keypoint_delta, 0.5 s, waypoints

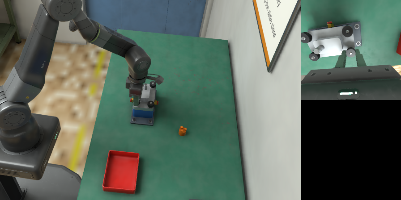R 9 1067 938, 0 100 0, -13 0 -99, 26. Base. Camera 1175, 5 75 66, 100 -6 0

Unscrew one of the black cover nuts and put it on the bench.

R500501501478499465523499533 B500500500
